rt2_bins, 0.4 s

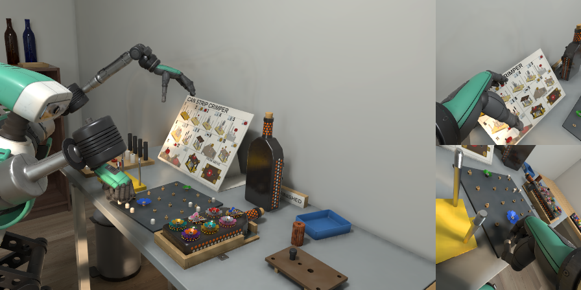R 419 -25 9, 0 0 -100, 86 -50 0, 1, tips 18 34 106, 18 57 108, 7 43 69, -10 41 61, -21 40 55. L 666 265 296, 20 -31 -93, -98 -4 -19, 96, tips 15 12 123, 21 -106 124, 4 -106 125, -13 -107 122, -28 -104 102. Base. Camera 354 -1146 555, 31 90 -30, 95 -31 4

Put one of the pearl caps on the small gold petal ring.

0 131 121 154 128 128 128 254 128 128 128 128 128 128 128 128 128 128 128 128 128 128 128 128 128 128 128 128 128 0 128 128 128 128 128 128 128 128 128 128 128 128 128 128 128 128 128 128
